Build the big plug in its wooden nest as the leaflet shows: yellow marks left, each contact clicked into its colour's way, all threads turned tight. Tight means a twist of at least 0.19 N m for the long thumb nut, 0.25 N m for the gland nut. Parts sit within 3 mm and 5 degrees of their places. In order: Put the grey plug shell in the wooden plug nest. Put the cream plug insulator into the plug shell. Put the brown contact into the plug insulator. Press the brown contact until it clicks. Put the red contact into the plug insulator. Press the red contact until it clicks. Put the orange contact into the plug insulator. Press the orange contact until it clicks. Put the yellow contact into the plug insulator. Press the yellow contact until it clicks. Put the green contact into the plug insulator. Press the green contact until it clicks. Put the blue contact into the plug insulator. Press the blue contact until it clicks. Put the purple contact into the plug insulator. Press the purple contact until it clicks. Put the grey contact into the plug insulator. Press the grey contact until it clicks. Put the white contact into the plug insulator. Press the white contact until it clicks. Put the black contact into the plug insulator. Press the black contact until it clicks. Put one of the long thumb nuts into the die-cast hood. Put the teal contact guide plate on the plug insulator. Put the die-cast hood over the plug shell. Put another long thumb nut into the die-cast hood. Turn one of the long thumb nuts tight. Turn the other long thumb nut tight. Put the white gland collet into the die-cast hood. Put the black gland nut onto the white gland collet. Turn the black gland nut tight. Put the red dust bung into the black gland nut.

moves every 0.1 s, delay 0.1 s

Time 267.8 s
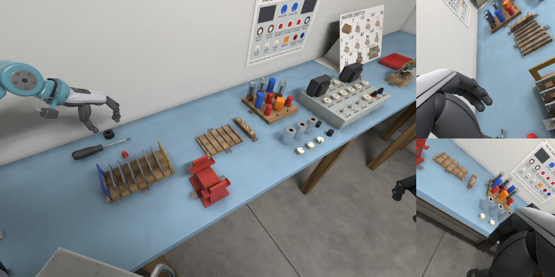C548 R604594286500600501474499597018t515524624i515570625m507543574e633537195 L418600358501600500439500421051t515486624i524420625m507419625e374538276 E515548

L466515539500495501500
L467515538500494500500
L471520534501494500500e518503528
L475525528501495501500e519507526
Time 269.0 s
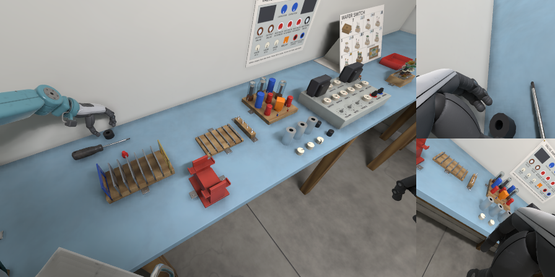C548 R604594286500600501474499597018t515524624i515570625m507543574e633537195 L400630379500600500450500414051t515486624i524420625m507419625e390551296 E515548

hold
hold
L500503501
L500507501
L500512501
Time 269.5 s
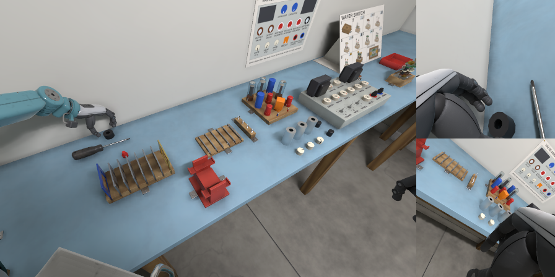C548 R604594286500600501474499597018t515524624i515570625m507543574e633537195 L400632380500600500450500414051t515486624i524420625m507419625e391552297 E515548

L500515501500499500500
L500514500
L500510500
L500505500
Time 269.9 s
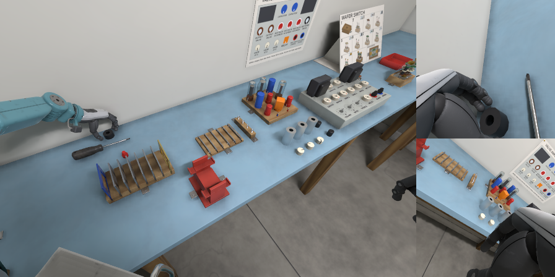C548 R604594286500600501474499597018t515524624i515570625m507543574e633537195 L400637380500600500450500413051t515486624i524420625m507419625e394556298 E515548

hold
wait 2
Lt500494500i500505500m500504500
hold
Lm500504500
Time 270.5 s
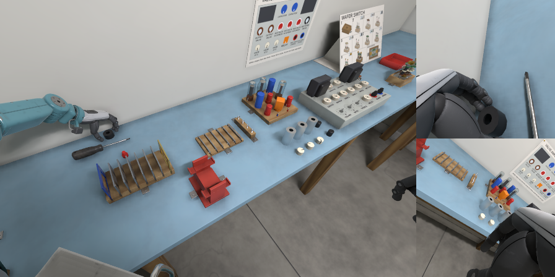C548 R604594286500600501474499597018t515524624i515570625m507543574e633537195 L400638380500600500450500413047t515484624i524422625m507421625e394556298 E515548

Lt500496500i500504500m500504500
Lt500497500i500504500m500504500
Lt500497500i500504500m500504500
Lt500497500i500504500m500504500
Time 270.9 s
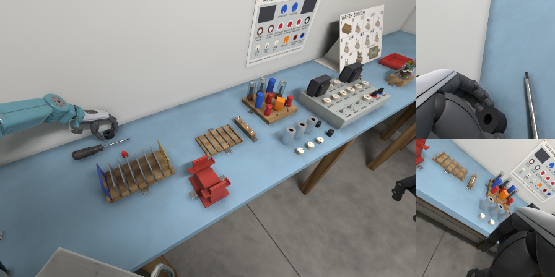C548 R604594286500600501474499597018t515524624i515570625m507543574e633537195 L400637380500600500450500413036t515479624i524428625m507427625e394556298 E515548

Lt500497500i500504500m500504500
Lt500501500i500499500m500504500
Lm500504500
Lt500496499i499501500m499500500
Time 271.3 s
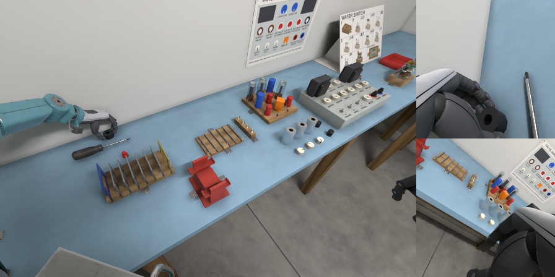C548 R604594286500600501474499597018t515524624i515570625m507543574e633537195 L400637380500600500450500413034t515479624i524429625m507430625e394556298 E515548

Lt500490499i499504500m500501500
Lt500491499
Lt500495499
L500497500t500494499i500504499m500503499
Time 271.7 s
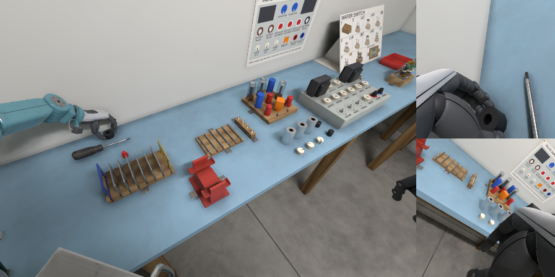C548 R604594286500600501474499597018t515524624i515570625m507543574e633537195 L400637380500600500450500413032t515477624i524429626m507429625e394556298 E515548

L500492500t500493499
L499481501
L499468500500501500500t501492499i499505499m500504499
L501457500500502500500
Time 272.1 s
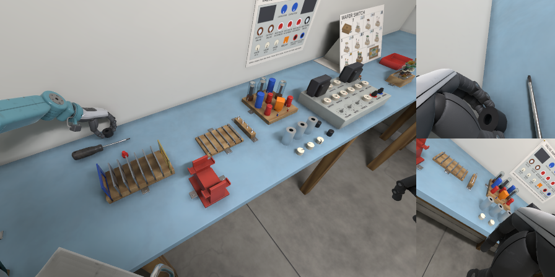C548 R604594286500600501474499597018t515524624i515570625m507543574e633537195 L400632380500600500450500413032t515477624i524430625m507430625e390551296 E515548

L502451499500502500500
L510451497500503500500e487472490
L523456493500505500500
L535466489500506500500
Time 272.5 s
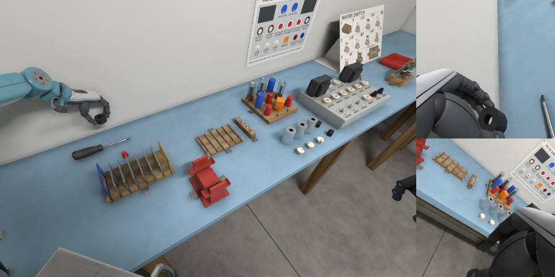C548 R604594286500600501474499597018t515524624i515570625m507543574e633537195 L403611379500600501447500415032t515477625i524430625m507430625e385540292 E515548

L544478487499506500500t501491498
L549484486499506500500t501490498i500506499m499505499
L550487485500507500500t501488498
L550487485500507500500t501488497m500506498
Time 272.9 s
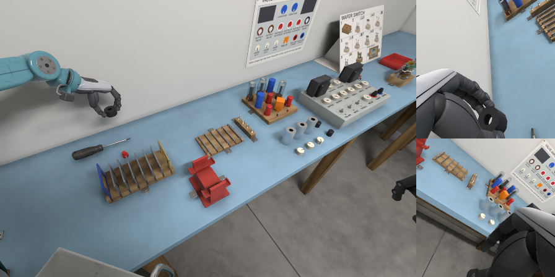C548 R604594286500600501474499597018t515524624i515570625m507543574e633537195 L422602373499600500439500421031t515477624i524430625m506430625e383536290 E515548

L550487485500506499500m500505498e506491508
L548487486500506499500
L543488487500506500500i499507498
L534491490499505500500
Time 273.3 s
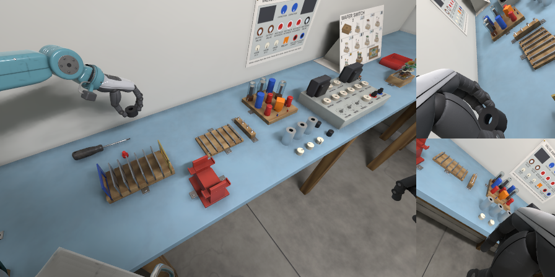C548 R604594286500600501474499597018t515524624i515570625m507543574e633537195 L442597367499600501432500427031t515476624i524430625m506430625e386533293 E515548

L523494494499503499500t501492499i499505499m500504499
L513497497
hold
L501499499m500503499
